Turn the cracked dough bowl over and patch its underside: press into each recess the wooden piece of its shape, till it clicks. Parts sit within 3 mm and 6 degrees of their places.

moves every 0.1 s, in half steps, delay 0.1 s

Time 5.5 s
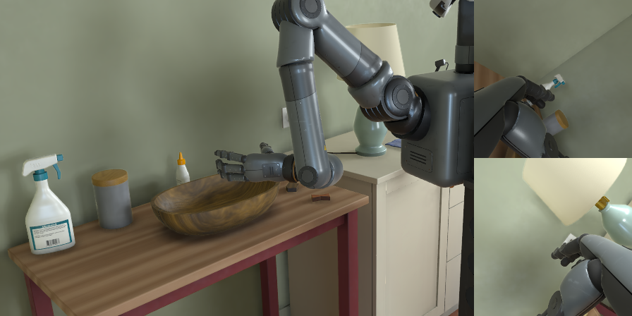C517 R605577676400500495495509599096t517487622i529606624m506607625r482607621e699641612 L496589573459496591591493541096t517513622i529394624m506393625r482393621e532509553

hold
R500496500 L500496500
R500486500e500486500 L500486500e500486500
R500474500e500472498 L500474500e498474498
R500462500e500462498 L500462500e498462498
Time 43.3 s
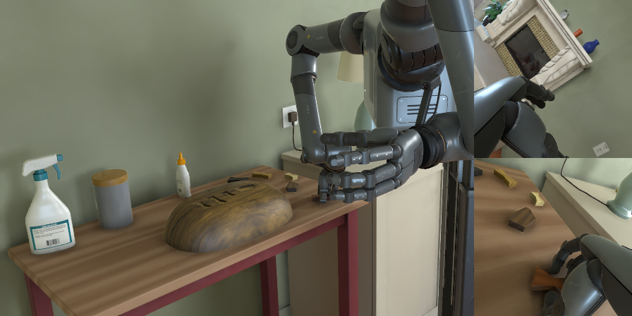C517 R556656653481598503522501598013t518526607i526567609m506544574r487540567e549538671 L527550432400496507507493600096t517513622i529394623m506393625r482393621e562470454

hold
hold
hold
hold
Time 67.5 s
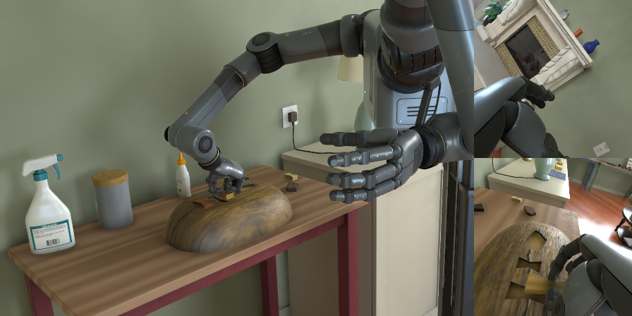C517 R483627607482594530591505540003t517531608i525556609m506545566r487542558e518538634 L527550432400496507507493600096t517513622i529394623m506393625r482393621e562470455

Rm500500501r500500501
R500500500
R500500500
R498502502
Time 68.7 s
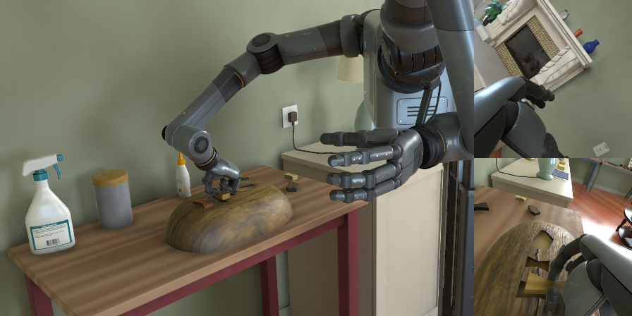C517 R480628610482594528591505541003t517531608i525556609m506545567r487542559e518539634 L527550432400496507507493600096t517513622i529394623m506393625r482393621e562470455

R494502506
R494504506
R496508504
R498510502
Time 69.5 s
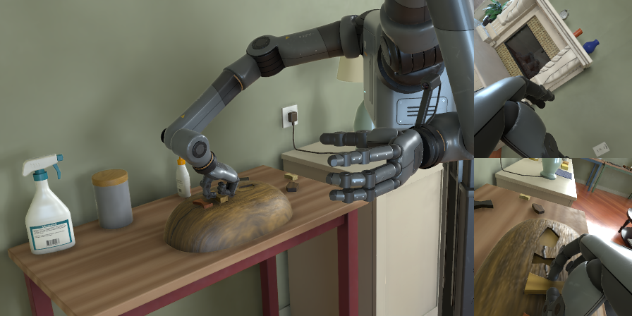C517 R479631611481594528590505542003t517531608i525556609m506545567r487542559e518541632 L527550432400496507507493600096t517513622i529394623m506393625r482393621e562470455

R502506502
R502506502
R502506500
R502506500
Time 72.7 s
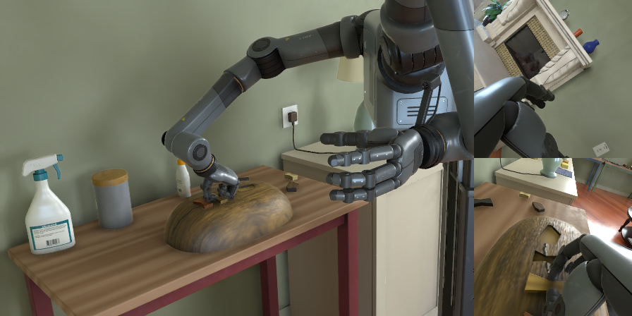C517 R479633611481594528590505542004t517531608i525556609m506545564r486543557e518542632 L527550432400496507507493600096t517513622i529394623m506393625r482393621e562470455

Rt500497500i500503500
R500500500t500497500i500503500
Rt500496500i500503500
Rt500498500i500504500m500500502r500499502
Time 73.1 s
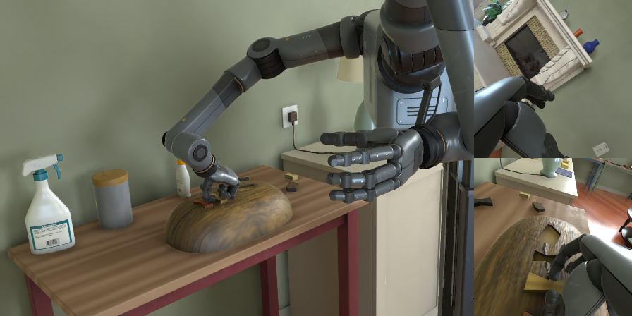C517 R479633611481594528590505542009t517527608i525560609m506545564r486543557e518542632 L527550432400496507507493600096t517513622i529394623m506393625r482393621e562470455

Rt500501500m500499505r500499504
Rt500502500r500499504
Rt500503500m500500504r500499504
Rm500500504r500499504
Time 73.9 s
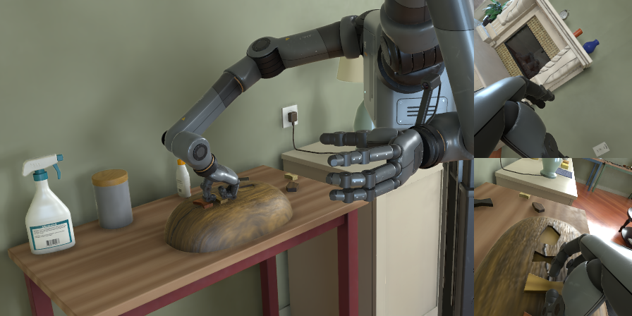C517 R479631611481594528590505542008t517529608i525563609m506544574r487540565e518540633 L527550432400496507507493600096t517513622i529394623m506393625r482393621e562470455

R528474541m500500501r500500501
R543482566r500500501
R552488583
R558490587
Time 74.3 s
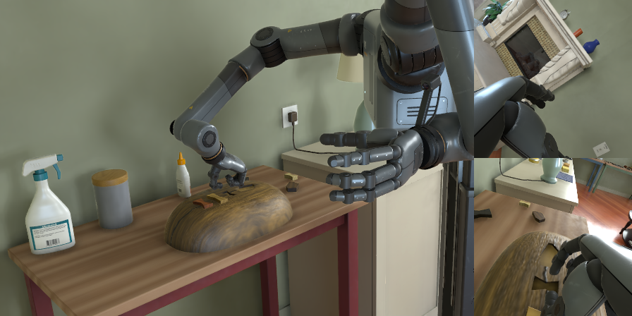C517 R487627623481594528590506543012t517526608i526566609m506544574r487540566e524534646 L527550432400496507507493600096t517513622i529394623m506393625r482393621e562470455

R560492587
R558494585
R558498587
R558502587502498500500
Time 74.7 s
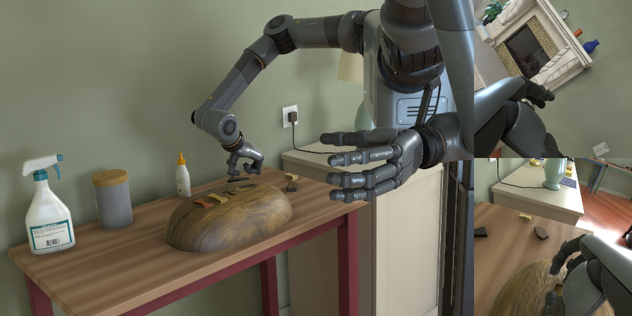C517 R500626642481594528590506543013t517526608i526566609m506544574r487540566e535528661 L527550432400496507507493600096t517513622i529394623m506393625r482393621e562470455

R558508587
R558514585
R556520585
R556526583
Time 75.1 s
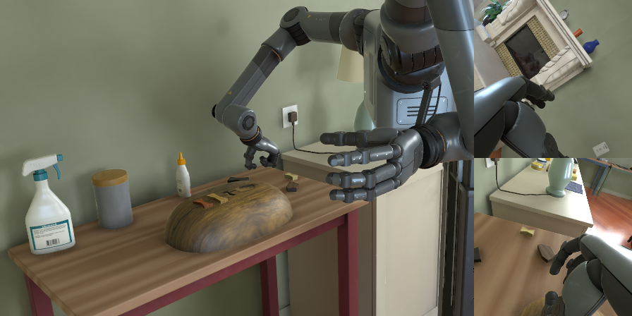C517 R513628660480594528590506543013t517526608i526566609m506544574r487540566e548525671 L527550432400496507507493600096t517513622i529394623m506393625r482393621e562470455

R556530583e549492526
R554534581500498500500e545494522
R554538581e539500518
R554542579
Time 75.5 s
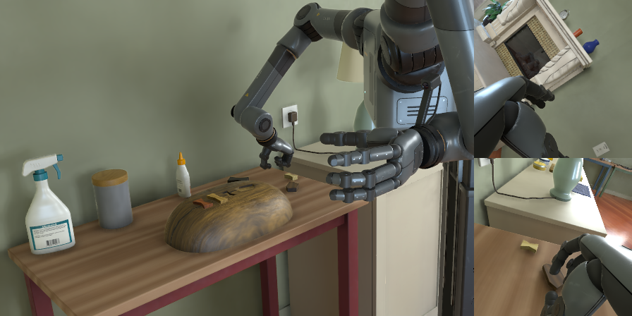C517 R525636678480594528589506544013t517526608i526566609m506544574r487540566e558524677 L527550432400496507507493600096t517513622i529394623m506393625r482393621e562470455

R552542579
R551542576
R547538568
R537530558
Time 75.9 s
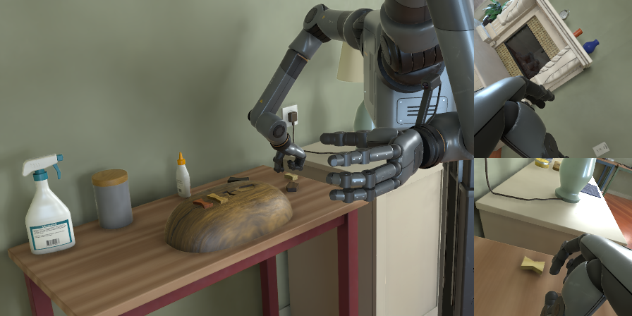C517 R536645694480594528590506544013t517526608i526566609m506544574r487540566e565526679 L527550432400496507507493600096t517513622i529394623m506393625r482393621e562470455

R526520539
R517512523
hold
R502502502
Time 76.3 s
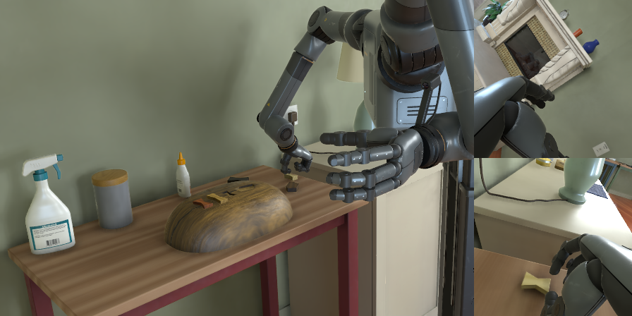C517 R540648700480594528589506544013t517526608i526566609m506544574r487540566e567527680 L527550432400496507507493600096t517513622i529394623m506393625r482393621e562470455

R500500500
hold
R498502506
R495506518500504500500
R493512524498508500500
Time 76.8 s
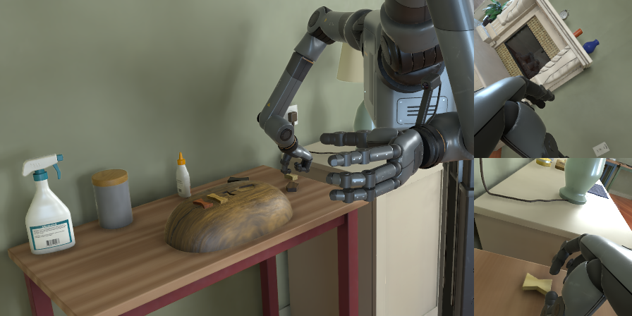C517 R540649702480594529590506543013t517526608i526566609m506544574r487540566e566527679 L528550432400496507507493600096t517513622i529394623m506393625r482393621e562470455

R493518520498508500500
R495522514
R500520506
R500514502
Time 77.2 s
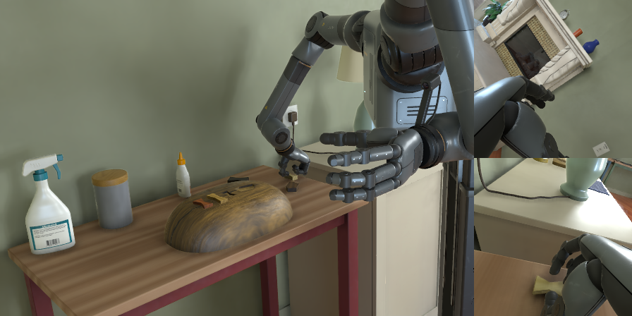C517 R539653705482594528592506540013t517526608i526566609m506544574r487540566e564531679 L527550432400496507507493600096t517513622i529394623m506393625r482393621e562470455

R502506500
hold
hold
Rt500505500i499495500
hold
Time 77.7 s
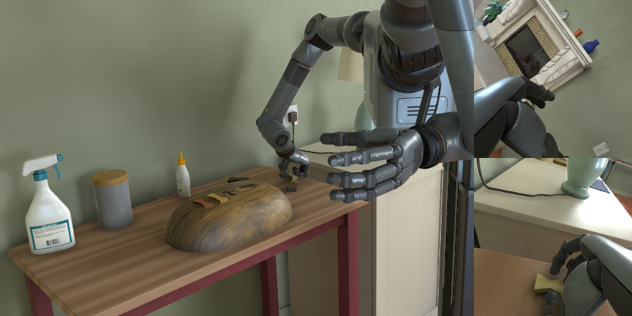C517 R539654705482594528591506540012t517526608i526566609m506544574r487540566e564532679 L527550432400496507507493600096t517513622i529394623m506393625r482393621e562470455

Ri499494500
Ri499494500
Rt500501500i499494500
Rt500501500i499494500
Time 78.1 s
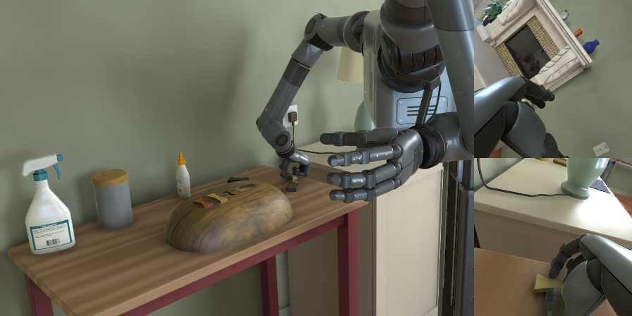C517 R539654705482594528591506540003t517531608i525558610m506544574r487540566e564532679 L527550432400496507507493600096t517513622i529394623m506393625r482393621e562470455

Rt500503499i499494499
Rt501501499i500498498
Rt501503498i500497497m500500497r500500497
hold
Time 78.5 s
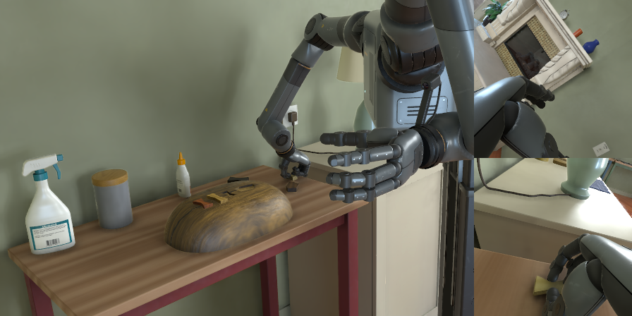C517 R539654705481594529591506540002t517531608i525555609m506544574r487540566e564532679 L527550432400496507507493600096t517513622i529394623m506393625r482393621e562470455

Rt501505498i500495498m500500497r500500497
Rt501504499i500496499m500500497r500500497
Rm500500497r500500497
Rm500500497
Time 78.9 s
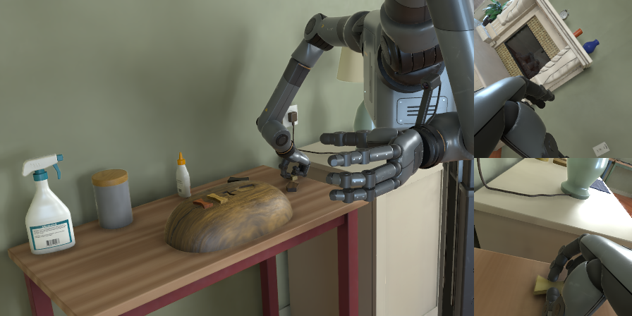C517 R539654705482594529591506540002t517531608i525555609m506544570r487540562e564531679 L527550432400496507507493600096t517513622i529394623m506393625r482393621e562470455

Rm500500497r500501498
R498494498
R496480496
R489466481
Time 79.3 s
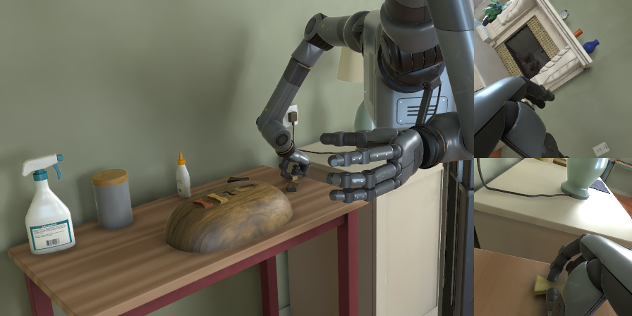C517 R539653704481594528591506540002t517531608i525555610m506544567r487541560e565530679 L527550432400496507507493600096t517513622i529394623m506393625r482393621e562470455

R476462455
R463460430
R456458418t501505498i500496497e476482491
R454458412i500495497m500501499r500501499e470486489
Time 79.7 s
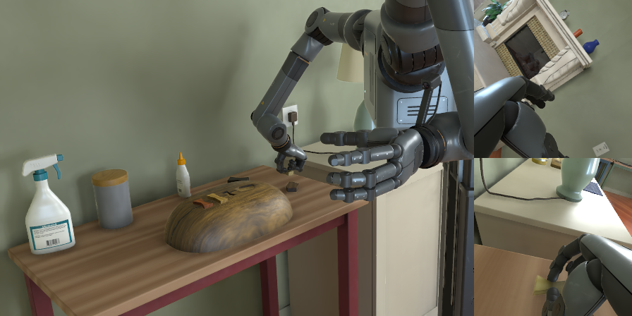C517 R533644694481594528591506540002t517532608i525555610m506544567r487541560e563526678 L528550432400496507507493600096t517513622i529394623m506393625r482393621e562470455

R454458412500498500500t501506497i500494496m500501498r500501498e467490486
R454458412t501507497r500501498
R452456414m500500498
R454458412r500500499
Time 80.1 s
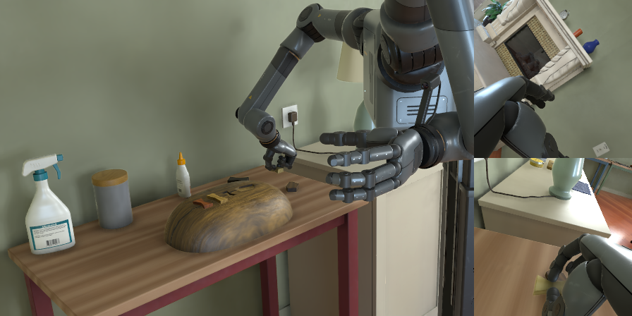C517 R523635675481594528591506541002t517532608i525555610m506545565r486543558e556524675 L527550432400496507507493600096t517513622i529394623m506393625r482393621e562470454

R452458412i499493495
R452460410i500494496
R452464410500498500500t502506498
R452470410t501504499i500496498e438502455
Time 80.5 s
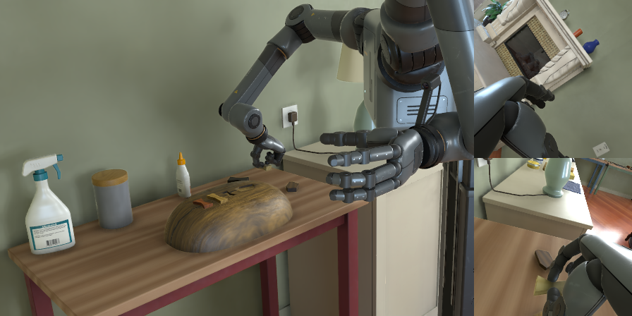C517 R513627658481594528591506541002t516532608i525555609m506545564r486542557e548524671 L527550432400496507507493600096t517513622i529394623m506393625r482393621e562470454

R450478408m500500501r500500501e440506453
R450488406m500500502e438514445
R450500406r500499502e439526441
R450510410500498500500e445530437
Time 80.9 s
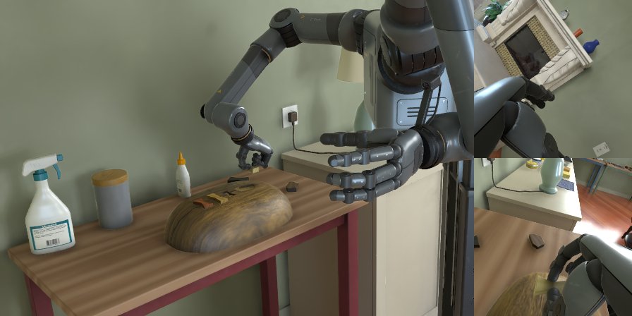C517 R501622635481594528591506542002t516532608i525555610m506545565r487542558e532527658 L527550432400496507507493600096t517513622i529394623m506393625r482393621e562470455

R456522418e453534438
R465524434m500500501e463532444
R476520453e478522461
R485512473e487512475
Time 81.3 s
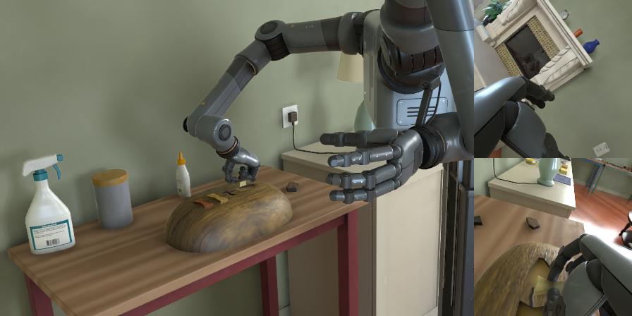C517 R493626620481594528590505542002t516532608i525555610m506545566r487541559e524533648 L527550432400496507507493600096t517513622i529394623m506393625r482393621e562470455

R494504490
hold
hold
hold
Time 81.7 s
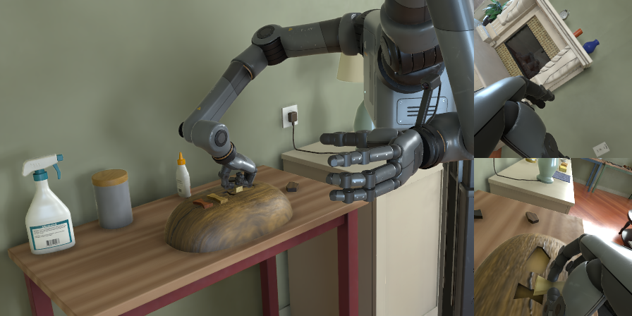C517 R491627617481594528590506542002t516532608i525555610m506545566r487541559e523534644 L527550432400496507507493600096t517513622i529394623m506393625r482393621e562470455

hold
hold
R498502502
R494502506
R492502508
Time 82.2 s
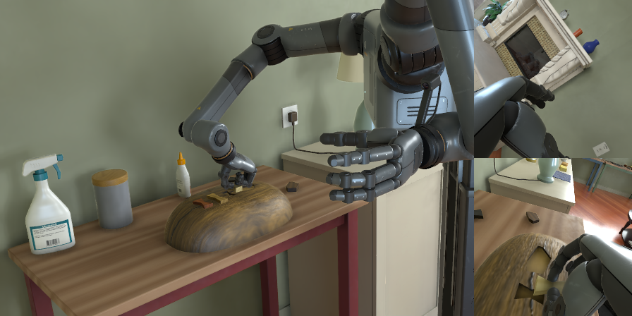C517 R490628617480594528590506542002t516532608i525555610m506545566r487541559e523534644 L527550432400496507507493600096t517513622i529394623m506393625r482393621e562470455

R492502508
R494504508500502500500
R494502508
R492502506
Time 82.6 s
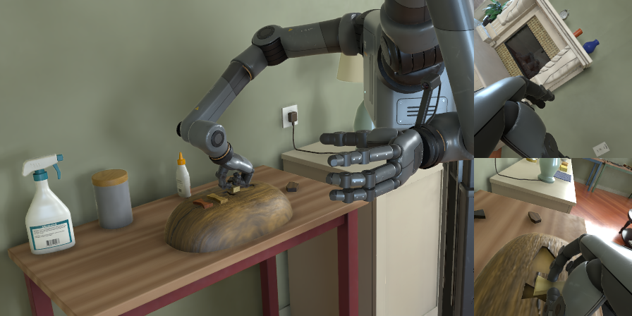C517 R489628619481594528591506542002t516532608i525555610m506545566r487541559e523535644 L527550432400496507507493600096t517513622i529394623m506393625r482393621e562470455

R492502506
R492504508
R492504508500502500500
R494504506
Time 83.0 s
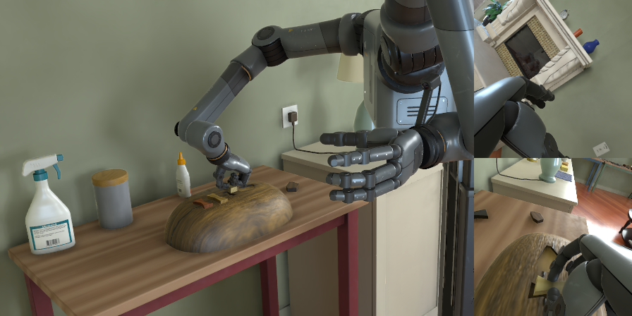C517 R487629621481594529591506541002t516532608i525555610m506545566r487541559e523535644 L527550432400496507507493600096t517513622i529394623m506393625r482393621e562470455

R496506504
R498508504
R498510502
R500510500
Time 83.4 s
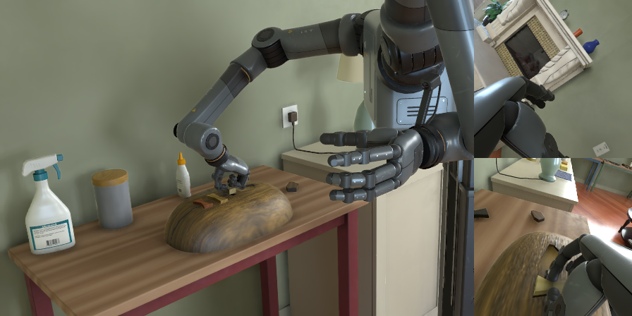C517 R486631621481594529591506541002t516532608i525555610m506545566r487541559e522537644 L527550432400496507507493600096t517513622i529394623m506393625r482393621e562470455

R502508500
R502506500
R502506500
R502506500
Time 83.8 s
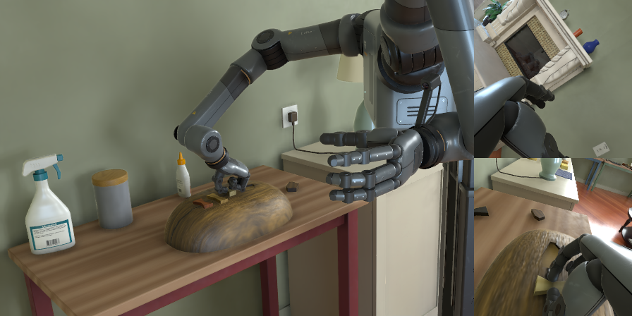C517 R487632621481594529591506541002t516532608i525555610m506545566r487541559e522538643 L527550432400496507507493600096t517513622i529394623m506393625r482393621e562470455

R502506502
R500506502
R500506500t502504498
R500500500t502505498i500495497
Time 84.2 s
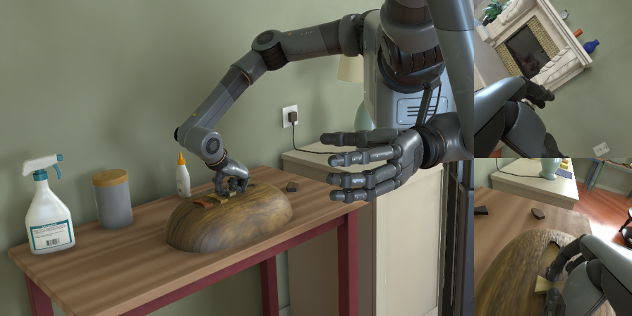C517 R487633621481594529591506541002t516532608i525555609m506545566r487541559e522538643 L528550432400496507507493600096t517513622i529394623m506393625r482393621e562470455

Rm500500499r500501499
hold
hold
hold
hold
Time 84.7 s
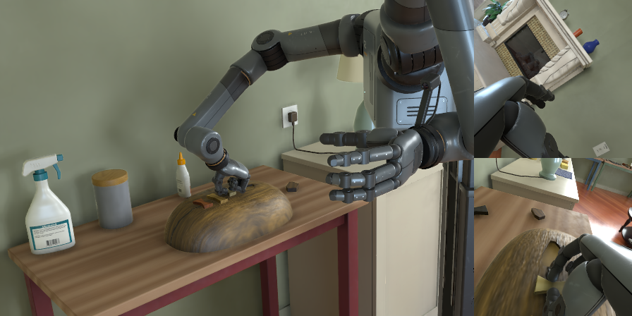C517 R487633621481594529591506541002t517531608i525554609m506545565r487542558e522538643 L527550432400496507507493600096t517513622i529394623m506393625r482393621e562470455

Rt502507497i499494496
R502502502t502510496i499492495m500500499r500500499
R502504502
R500508500t503511495i499490494m500500499
R500512500t503513495i499489493m500500499
R502516500t503515493i499487491
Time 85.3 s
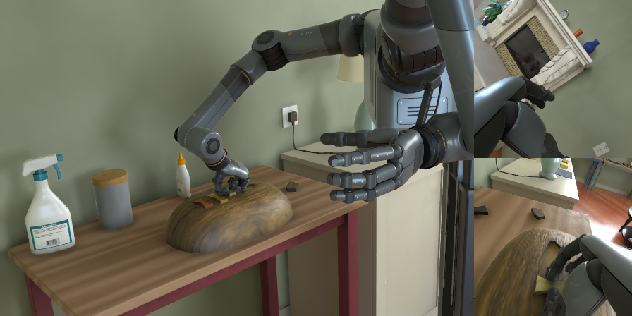C517 R487633621481594529591506541002t516531608i525554609m506545564r486542557e522538643 L528550432400496507507493600096t517513622i529394623m506393625r482393621e562470455

R500520502t504517492i499486490
R500524502t504519491i499484489r500500499
R502526500t504520490i499483488
R500502502t504520491
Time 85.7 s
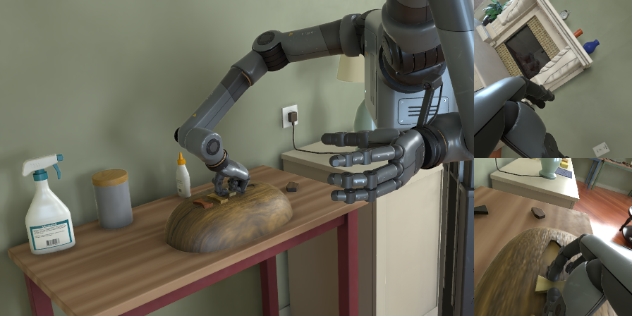C517 R486633621480594529591507540002t516531607i525555608m506545564r486542556e522539643 L528550432400496507507493600096t517513622i529394623m506393625r482393621e562470455

hold
Rt504520490i499483488
hold
hold
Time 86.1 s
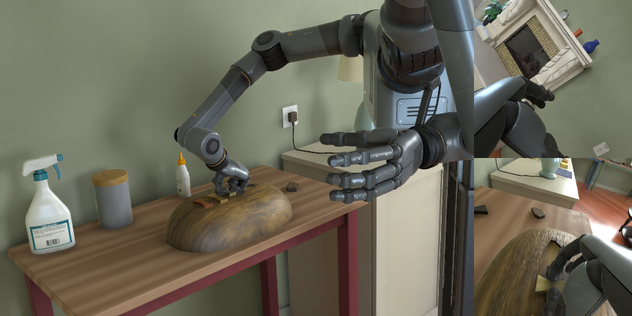C517 R486633621481594529591506540002t516532608i525554609m506545564r486542556e522538643 L528550432400496507507493600096t517513622i529394623m506393625r482393621e562470455

hold
R502502500
hold
hold
